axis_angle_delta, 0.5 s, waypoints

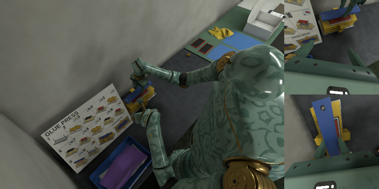R 484 -300 114, 1 0 -100, -87 50 0, 40. L 414 -88 181, 28 -55 -78, -89 -46 1, 110. Base. Camera 315 383 992, 13 -59 -80, -98 -21 0

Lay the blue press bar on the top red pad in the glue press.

right position: 0.0 0.1 -0.7; rotation: 0.56 -0.41 0.72 0.1; gripper: 3.1
left position: 0.0 0.0 0.0; rotation: 0.10 -0.99 0.01 0.1
